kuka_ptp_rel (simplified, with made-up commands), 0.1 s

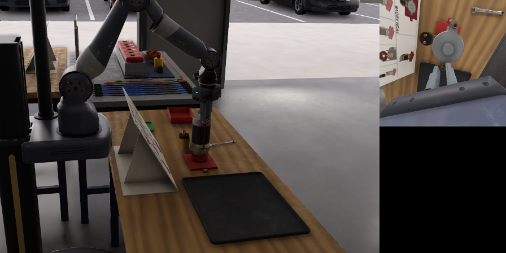R joints 6 38 85 0 57 54, 524 -48 212, -1 0 -100, 87 50 0, 17. Torso joints 587. Base. Camera 40 -1538 783, 26 90 -36, 97 -26 4

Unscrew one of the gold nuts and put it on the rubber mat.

PTP_REL {A1 -0.09, A2 -0.22, A3 0.30, A4 -0.15, A5 -0.20, A6 11.61}
